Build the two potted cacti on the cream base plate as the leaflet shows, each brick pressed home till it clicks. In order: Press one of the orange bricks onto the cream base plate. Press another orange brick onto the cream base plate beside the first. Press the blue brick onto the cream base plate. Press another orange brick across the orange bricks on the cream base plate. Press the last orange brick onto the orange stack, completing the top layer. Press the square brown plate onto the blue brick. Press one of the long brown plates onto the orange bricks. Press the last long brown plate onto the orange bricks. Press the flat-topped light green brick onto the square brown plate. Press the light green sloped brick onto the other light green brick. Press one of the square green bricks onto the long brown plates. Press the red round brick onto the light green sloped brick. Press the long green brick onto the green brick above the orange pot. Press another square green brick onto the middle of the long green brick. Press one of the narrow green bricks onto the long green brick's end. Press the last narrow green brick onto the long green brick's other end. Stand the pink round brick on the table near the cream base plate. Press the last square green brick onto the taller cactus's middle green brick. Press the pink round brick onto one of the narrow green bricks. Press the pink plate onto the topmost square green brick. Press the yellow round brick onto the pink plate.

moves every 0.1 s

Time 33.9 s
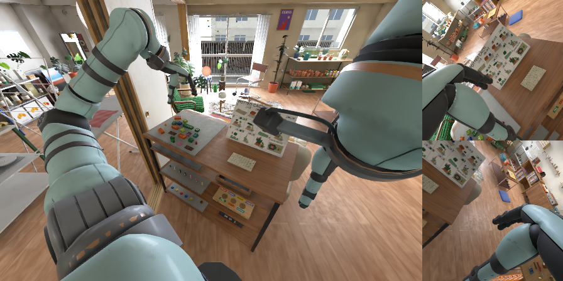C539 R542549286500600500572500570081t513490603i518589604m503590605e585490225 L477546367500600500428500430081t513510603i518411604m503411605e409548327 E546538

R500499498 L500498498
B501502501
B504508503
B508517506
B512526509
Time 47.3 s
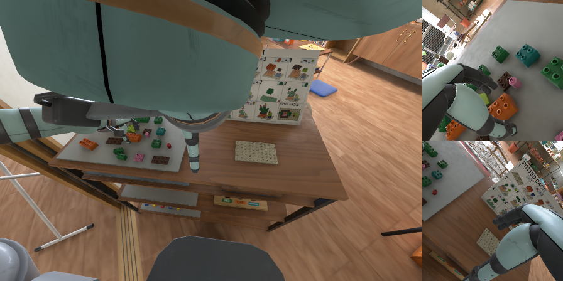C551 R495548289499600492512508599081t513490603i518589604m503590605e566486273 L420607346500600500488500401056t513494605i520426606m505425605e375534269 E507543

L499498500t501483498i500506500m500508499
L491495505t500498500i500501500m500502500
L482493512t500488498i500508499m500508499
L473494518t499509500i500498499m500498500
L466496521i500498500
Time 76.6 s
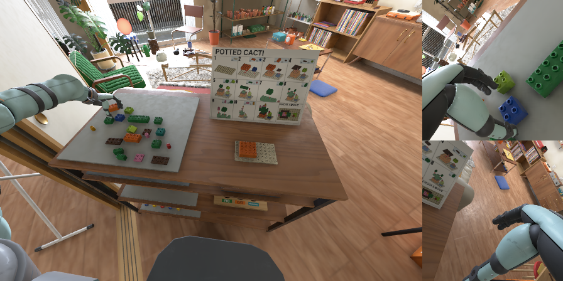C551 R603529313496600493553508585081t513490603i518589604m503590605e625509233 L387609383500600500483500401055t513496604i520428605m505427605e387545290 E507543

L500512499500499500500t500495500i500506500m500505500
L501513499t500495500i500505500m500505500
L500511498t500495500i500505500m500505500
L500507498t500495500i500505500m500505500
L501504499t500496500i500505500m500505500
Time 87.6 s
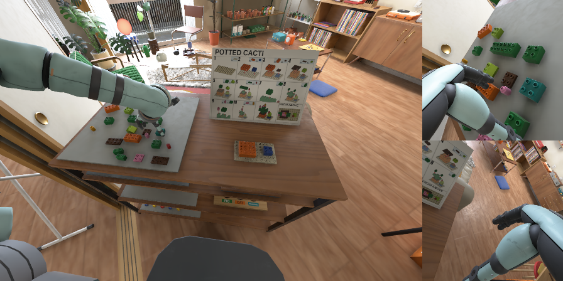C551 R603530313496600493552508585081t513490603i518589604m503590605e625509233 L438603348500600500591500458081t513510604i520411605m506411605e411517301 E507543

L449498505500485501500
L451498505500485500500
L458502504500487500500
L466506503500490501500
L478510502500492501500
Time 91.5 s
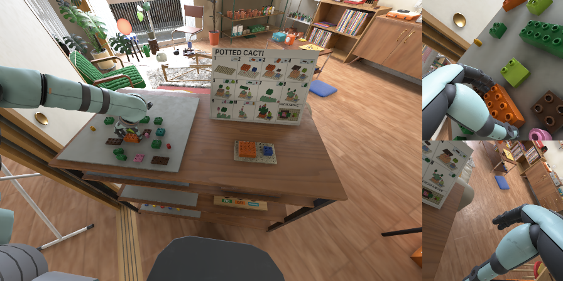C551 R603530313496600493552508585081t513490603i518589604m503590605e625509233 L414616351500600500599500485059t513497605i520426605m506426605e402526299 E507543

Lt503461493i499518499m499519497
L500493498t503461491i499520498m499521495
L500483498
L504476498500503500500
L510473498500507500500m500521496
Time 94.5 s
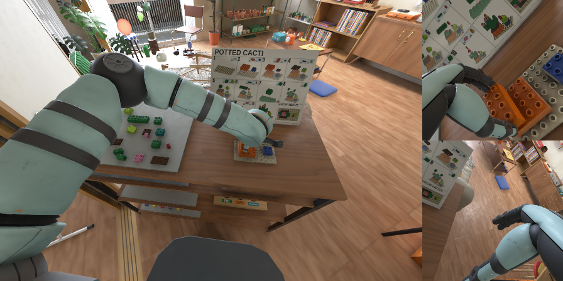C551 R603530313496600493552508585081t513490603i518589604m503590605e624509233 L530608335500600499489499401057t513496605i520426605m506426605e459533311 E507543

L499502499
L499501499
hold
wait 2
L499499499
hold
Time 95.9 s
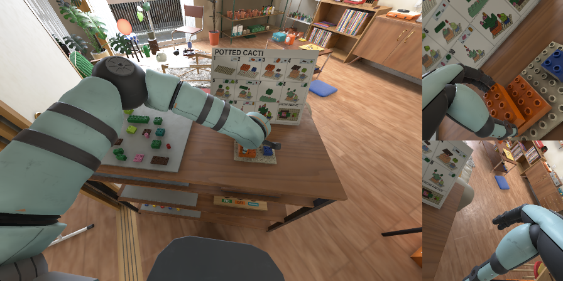C551 R603530313496600493552508585081t513490603i518589604m503590605e624509233 L530610336500600500488500401057t513496605i520426605m506426605e459534311 E507543

L498501499
hold
L500500498
hold
L501499500501500500500
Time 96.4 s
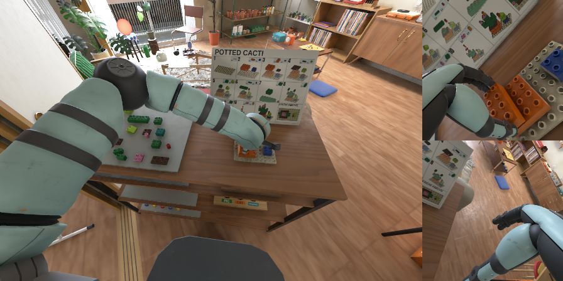C551 R603530313496600493552508585081t513490603i518589604m503590605e624509233 L530611335500600500488500401057t513496605i520426605m506426605e459535311 E507543

L500499500
L498500501
L498505500
L498509498
L498511498
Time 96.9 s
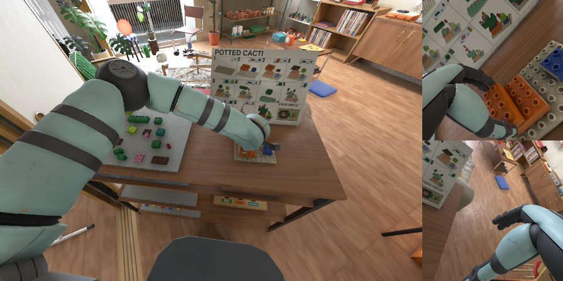C551 R603530313496600493553508585081t513490603i518589604m503590605e624509234 L530611336500600502488502401057t513496605i520426605m506426605e459536312 E507543

L498513499
L498510499499500500500
L499509498
L499504498
L498499498
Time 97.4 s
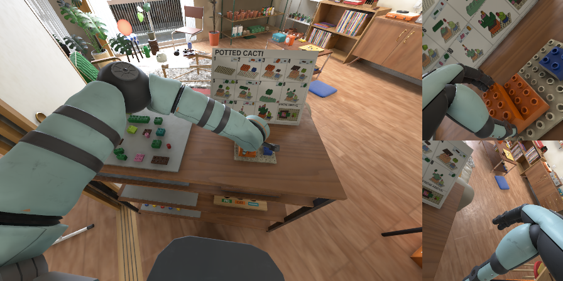C551 R603530314496600493553508585081t513490603i518589604m503590605e624509234 L530612336500600502488502401057t513496604i520426605m506426605e459536312 E507543

L498499498
hold
hold
hold
hold
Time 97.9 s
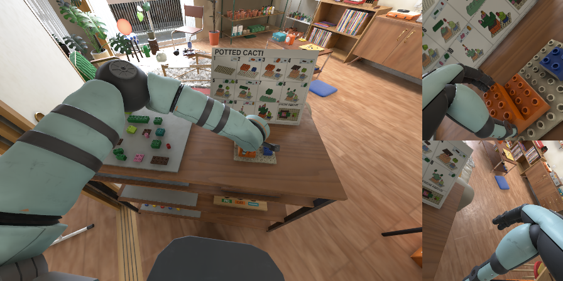C551 R603530313496600493552508585081t513490603i518589604m503590605e624509233 L530612336500600501488501401058t513497604i520426605m506426605e459536312 E507543

hold
L499500499t501470495i499515499m499515497
Lt500490500i500505500m500505500
Lt500501500i500499500m500499500
L499499500t500501500i500499500m500499500
L499498499t500501500i500498500m500498500
L499497499t500501500i500497500m500498500
L499490499t500505499i500494500m500494500
L499483499t500509499i500493500m500490500
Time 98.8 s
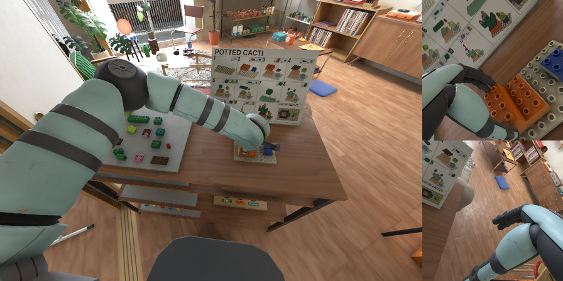C551 R603530313496600493552509585081t513490603i518589604m503590605e624509233 L530609336500600501488501401068t513501604i520420605m506421605e458533311 E507543

L499481499t500506500i500494500m500493500
L499483499499500500500i500497500m500497500
L499488500t500499501
hold
hold
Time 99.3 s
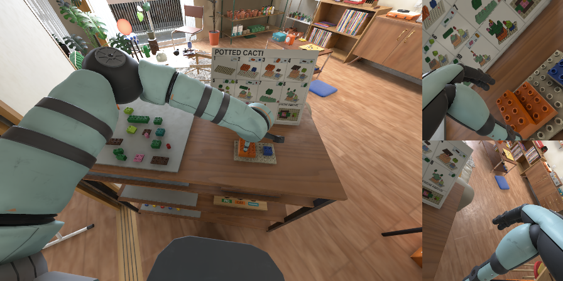C551 R603530313496600493552508585081t513490603i518589604m503590605e624509233 L530604336500600500488500401077t513506604i521416605m506416605e457531311 E507543

hold
hold
B500501499
L500499499 B500503499
L501499499500499500500 B500504498
L501498499 B500505497
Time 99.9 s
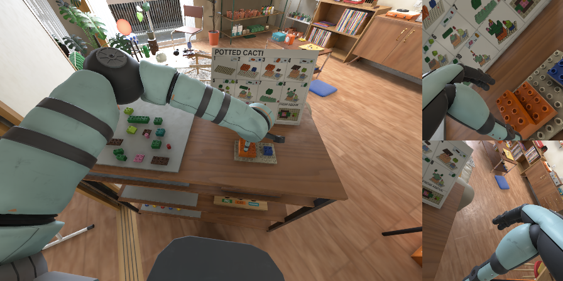C551 R603530313496600493552509585081t513490603i518589604m503590605e624509233 L530604336500600500489500401077t513505605i521416605m506416605e458531311 E507543

L502498499 B500506497
L503499499 B500507496
L504499499500499500500 B500508496
L504498499 B500510495
L504498499501499500500 B500511494
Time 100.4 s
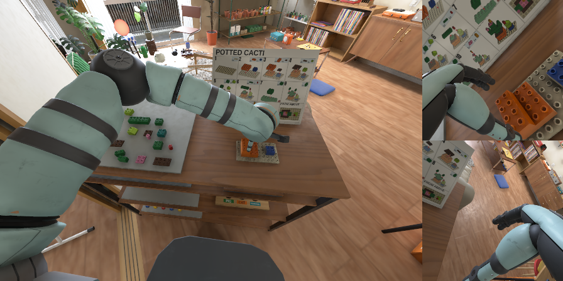C551 R603530313495600493552509585081t513490603i518589604m503590605e624509233 L532604336500600500490499400077t513505605i521416605m506416605e460531310 E507543

L504498499501498500500 B500511494
L505498499 B500512494
L507499499500499500500 B500513493
L507499499500499499500 B500514493
L507498499500498499500 B500515492
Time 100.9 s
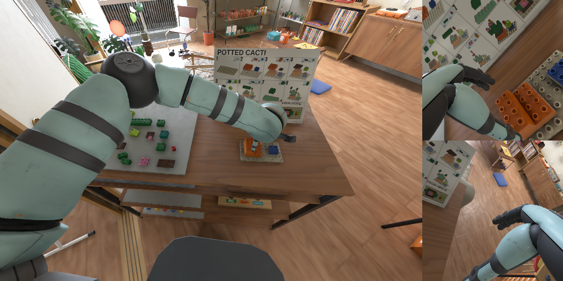C551 R603530313495600493552509585081t513490603i518589604m503590605e624509233 L536604336500600500493500400077t513505605i521416605m506416605e465532309 E507543

L506498500 B500515492
L507498500500499500500 B500515492
L508499499500498500500 B500516491
L508499499 B501516491
L508498500501499500500 B501516492
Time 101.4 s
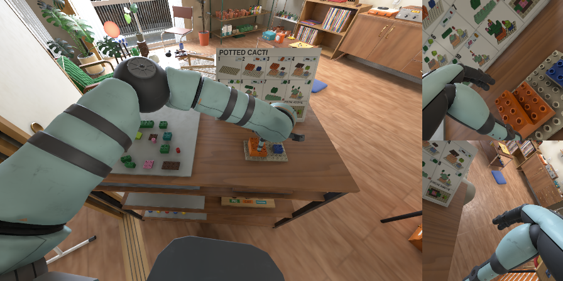C551 R603530313496600493552508585081t513490603i518589604m503590605e624509234 L541604336500600500496500400077t513505605i521416605m506416605e470533308 E507543

L508498501501498500500 B500517491
L508498499500498499500 B500517491
L507498499500498499500 B500517491
L508499500 B500516491
L508498500500498500500 B500516492
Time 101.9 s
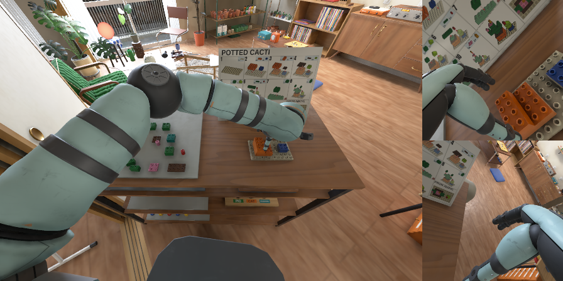C551 R603530313496600493552508585081t513490603i518589604m503590605e624509233 L546604337500600500499500400077t513505605i521416605m506416605e475535306 E507543

L508498500 B500516492
L507499500501499500500 B500515492
L506499499501499500500 B500515492
L506498500500498500500 B500514492
L506498500 B500513493
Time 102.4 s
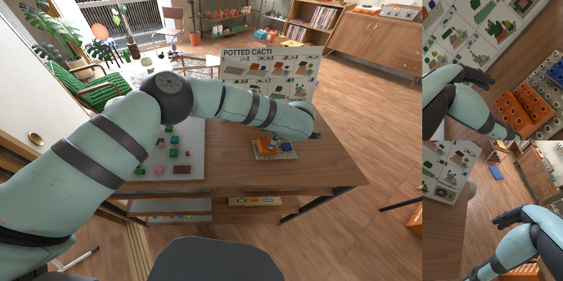C551 R603530313496600493553508585081t513490603i518589604m503590605e624509233 L551604337499600500503500400077t513505605i521416605m506416605e481537303 E507543

L506498500501499499500 B500513494
L506499500501499499500 B500512494
L504498500500499500500 B500511494
L504498500500499500500 B500510494
L504498499 B500509495
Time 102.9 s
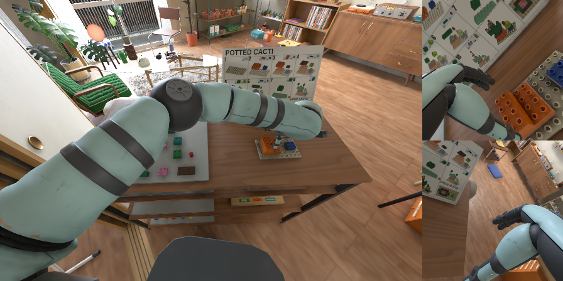C551 R603530313496600493553508585081t513490603i518589604m503590605e624509233 L554604338500600500505500400077t513505605i521416605m506416605e484539301 E507543

L503498499500499500500 B500508496
L502499500 B500506497
L502499500 B500505497
L502498499501499499500 B500504498
L500498499 B500503498
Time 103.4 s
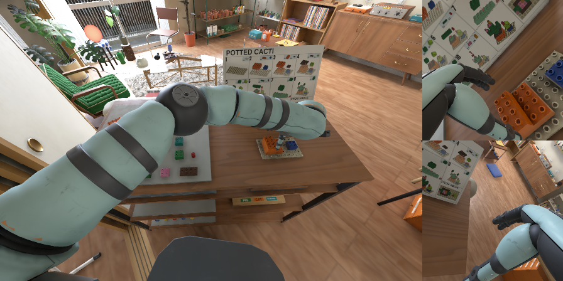C551 R603530313496600493552509585081t513490603i518589604m503590605e624509233 L556604338500600500506500400077t513505605i521416605m506416605e486540300 E507543

L499498499500500500500
hold
hold
hold
R498500499 L498497499
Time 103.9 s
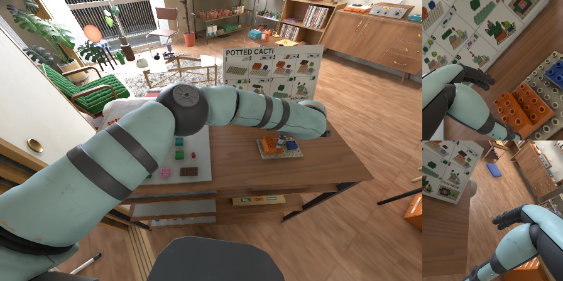C551 R603530313496600493552509585081t513490603i518589604m503590605e624509233 L556604338500600500506500400077t513505605i521416605m506416605e486540300 E507543

R498504500e500506503 Le500502502
R499508500e501512504 L498497499e500504504
R499512500e502517505 Le499506505
R499514500e502519505 Le499507506
R499516499e502522505 Le499508507
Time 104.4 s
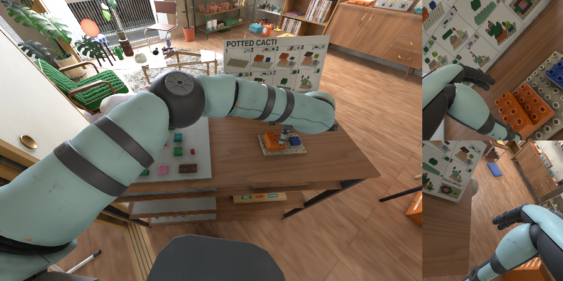C553 R602530311496600493552509585081t513490603i518589604m503590605e625509232 L556597335500600500506500400077t513505605i521416605m506416605e485535299 E507543

R499516499499500500500e502524506 Le499508507
R498515499e502524507 Le499508507
R498515498500500500500e502524506 Le499509507
R499513498e502522505 L499498499e500509506
R499509498e502518505 L499499499e501508504
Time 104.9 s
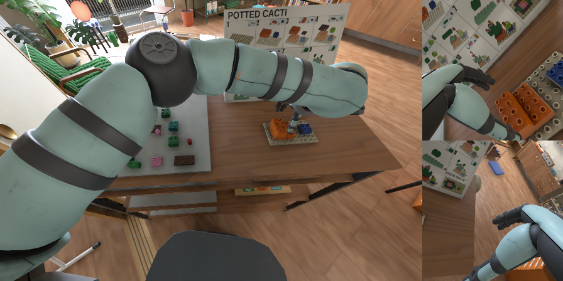C556 R601526304496600492552509585081t513490603i518589604m503590605e625509227 L555584328500600500506500400077t513505605i521416605m506416605e482525296 E507543

R498505497e502513503 Le501507503
R498502496e501507502
R498499497501500500500
hold
hold
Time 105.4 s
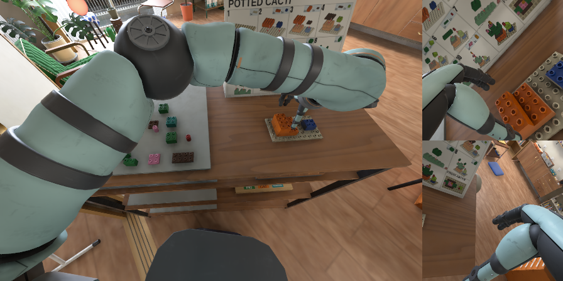C557 R601525301495600493552508585081t513490603i518589604m503590605e626510226 L555580326500600500507500400077t513505605i521416605m506416605e482523295 E507543

hold
hold
R499502500 L499498499
R499506500499500500500e500508504 Le501505502
R499508500e500513506 Le500507504
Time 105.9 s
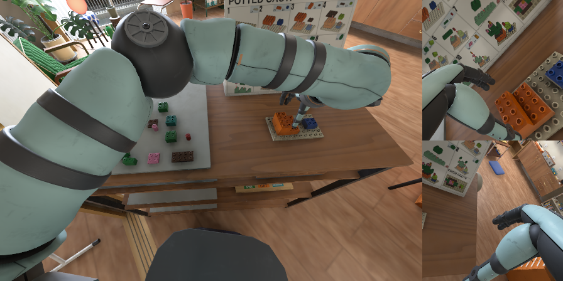C558 R601525300495600492552509585081t513490603i518589604m503590605e626509225 L555578325500600500507500400077t513505605i521416605m506416605e482521294 E507543

R499507500e501513505 L499500500
R499500498e501506502
R498497496501500499500
L498498497
hold
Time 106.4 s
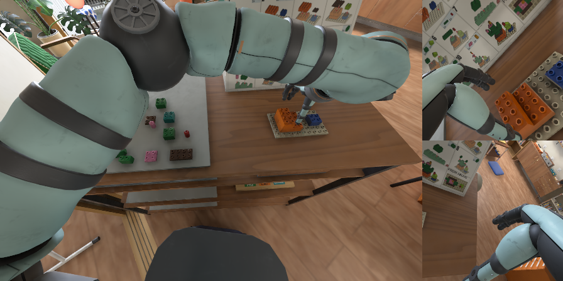C558 R600523298496600493552508585081t513490603i518589604m503590605e626510225 L554576323500600500507500400077t513505605i521416605m506416605e481520293 E507543

hold
L499490500t500502500i499498500m499498500e500503501
L497480500t500505499i499496499m499495500
L487477501500502500500
L474479503500505500500m500497500e471492513
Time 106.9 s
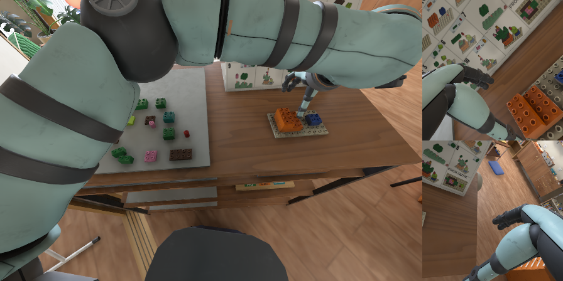C558 R600523298496600493552508585081t513490603i518589604m503590605e625510224 L550568324500600500504500400081t513509604i520412604m505411605e478517294 E507543

L460488507500507500500e457498520
L450497510500508500500e448502521
L446500511499508500500e443505518
L444502510499508501500
L444503510500508501500
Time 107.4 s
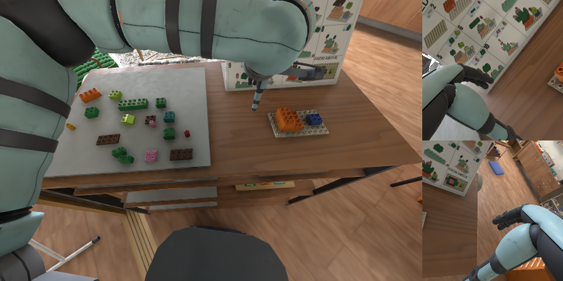C558 R601523298496600493552508585081t513490603i518589604m503590605e626510224 L523567329501600500489500401081t513510603i520412604m505411605e449517303 E507543

L445501510499508500500
L445502510499508501500
R499498499 L445502511500508501500
L445502511499508501500
L445502511499508501500
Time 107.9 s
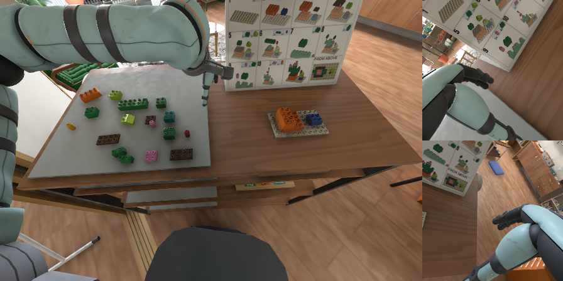C558 R601523298496600493552508585081t513490603i518589604m503590605e626510224 L494568336500600500473500404081t513510603i520412604m505411605e416523301 E507543

L445502511500508500500
L445502510500508500500
L446502510499508500500
L446502510499508500500
L446502510500507500500
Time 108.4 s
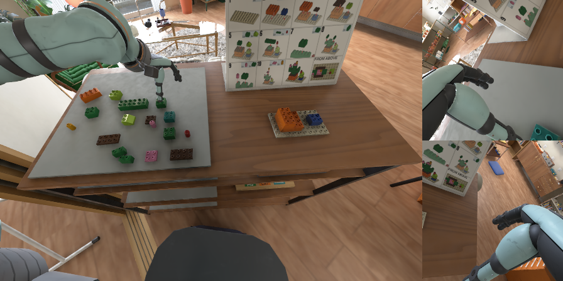C558 R601523298496600493552508585081t513490603i518589604m503590605e626510224 L464570342501600500459500409081t513510603i520412604m505411605e390529286 E507543

L446501511500507501500
L446501511500508501500
L446501511500509500500
L446502510500508500500
L446502510500508501500
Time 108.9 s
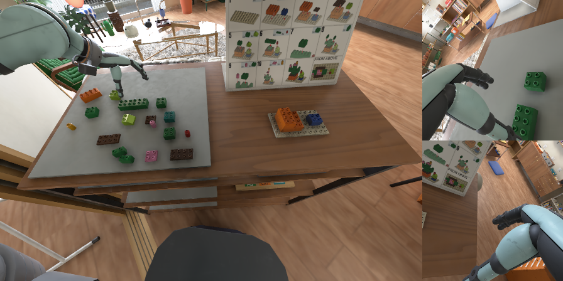C558 R601523299496600493552508585081t513490603i518589604m503590605e626510224 L434572348500600500445500416081t513510603i520412604m505411605e378529270 E507543

L446502510500508501500
L447502510500508500500
L447501511500508500500
L447501511500508501500
L448502510501508501500
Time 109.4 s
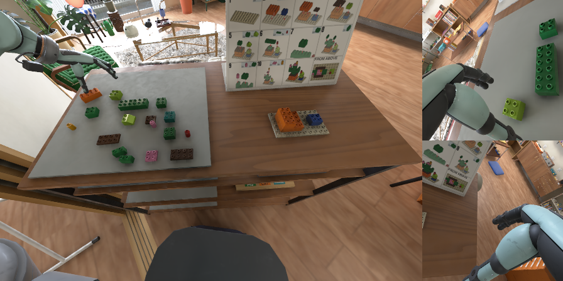C558 R601523299496600493552508585081t513490603i518589604m503590605e627510224 L404573354501600500433500426081t513510603i520412604m505411605e376531266 E507543

L450502509501508501500
L457504508500507501500e508509517
L465508506500506501500
L477511504500504501500
L488514502500503501500
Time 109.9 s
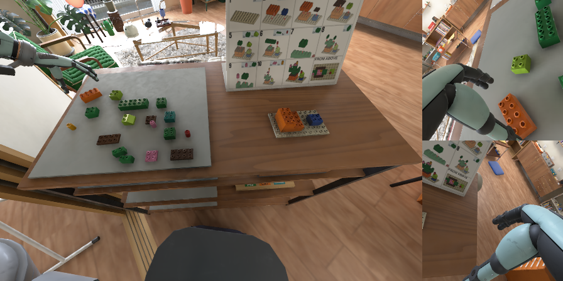C558 R601523299496600493552508585081t513490603i518589604m503590605e627510224 L384578358501600500425501434081t513510603i520412604m505411605e379536273 E507543

L496508500
hold
L501498498500500501500
hold
hold
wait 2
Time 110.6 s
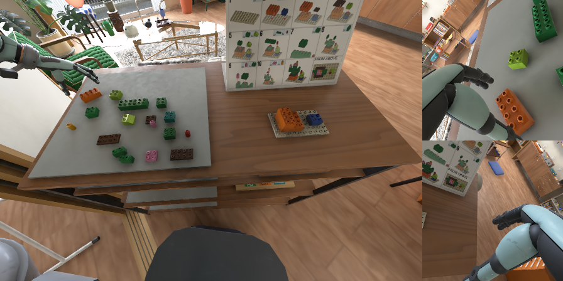C558 R601523299496600493552508585081t513490603i518589604m503590605e627510224 L384580358500600500424500434081t513510603i520412604m505411605e379538274 E507543

L502498499
hold
L501498499
hold
hold
L501506499t500494501i500505501m500505500
